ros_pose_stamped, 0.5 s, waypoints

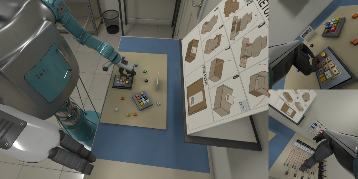R 472 -287 529, 0 0 -100, 100 0 0, 96, tips 15 -12 123, 21 106 124, 4 106 125. L 369 262 45, 0 0 -100, -97 -26 0, 2, tips 18 -34 106, 18 -59 108, 6 -43 74. Base. Camera 628 -307 818, -20 52 -83, 95 32 -3
right_pose: {position: {x: 0.4721, y: -0.2873, z: 0.5292}, orientation: {x: -0.707, y: -0.707, z: 0.000, w: 0.001}}
right_gripper: {position: 0.0960}
right_thumb: {thumb_x: 0.0150, thumb_y: -0.0120, thumb_z: 0.1231}
right_index: {index_x: 0.0212, index_y: 0.1056, index_z: 0.1243}
right_middle: {middle_x: 0.0040, middle_y: 0.1063, middle_z: 0.1253}
left_pose: {position: {x: 0.3691, y: 0.2623, z: 0.0448}, orientation: {x: -0.793, y: 0.609, z: 0.000, w: 0.000}}
left_gripper: {position: 0.0016}
left_thumb: {thumb_x: 0.0178, thumb_y: -0.0345, thumb_z: 0.1062}
left_index: {index_x: 0.0183, index_y: -0.0588, index_z: 0.1079}
left_middle: {middle_x: 0.0065, middle_y: -0.0434, middle_z: 0.0742}
base: {forward: 0.0000, left: 0.0000, turn_left: 0.000}

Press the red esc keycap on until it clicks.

left_pose: {position: {x: 0.3691, y: 0.2625, z: 0.0405}, orientation: {x: -0.793, y: 0.609, z: 0.000, w: 0.000}}
left_gripper: {position: 0.0000}
left_thumb: {thumb_x: 0.0178, thumb_y: -0.0402, thumb_z: 0.1036}
left_index: {index_x: 0.0194, index_y: -0.0513, index_z: 0.1049}
left_middle: {middle_x: 0.0065, middle_y: -0.0433, middle_z: 0.0723}
